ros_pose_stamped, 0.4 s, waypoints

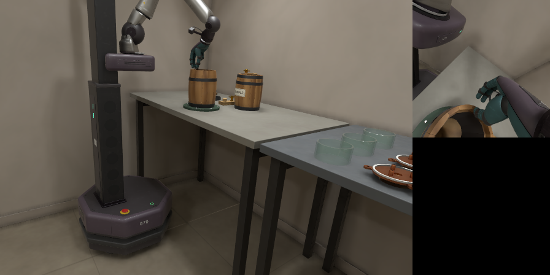R 345 -166 1017, -2 2 -100, 7 100 2, 19, tips 15 30 124, 24 64 125, 6 63 125, -10 40 65, -22 39 58. Base. Camera -486 -1409 1073, 57 76 -29, 81 -58 6
pose: {position: {x: 0.3454, y: -0.1664, z: 1.0174}, orientation: {x: -0.035, y: -0.999, z: -0.009, w: 0.008}}
gripper: {position: 0.0186}
thumb: {thumb_x: 0.0149, thumb_y: 0.0299, thumb_z: 0.1243}
index: {index_x: 0.0237, index_y: 0.0635, index_z: 0.1251}
middle: {middle_x: 0.0061, middle_y: 0.0634, middle_z: 0.1253}
ring: {ring_x: -0.0098, ring_y: 0.0402, ring_z: 0.0645}
little: {little_x: -0.0215, little_y: 0.0395, little_z: 0.0578}
base: {forward: 0.0000, left: 0.0000, turn_left: 0.000}

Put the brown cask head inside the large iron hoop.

pose: {position: {x: 0.3643, y: -0.1475, z: 1.0423}, orientation: {x: -0.104, y: -0.994, z: -0.010, w: 0.009}}
gripper: {position: 0.0343}
thumb: {thumb_x: 0.0149, thumb_y: 0.0224, thumb_z: 0.1243}
index: {index_x: 0.0237, index_y: 0.0718, index_z: 0.1251}
middle: {middle_x: 0.0065, middle_y: 0.0717, middle_z: 0.1254}
ring: {ring_x: -0.0099, ring_y: 0.0402, ring_z: 0.0652}
little: {little_x: -0.0215, little_y: 0.0395, little_z: 0.0592}
base: {forward: -0.0001, left: -0.0002, turn_left: 0.000}
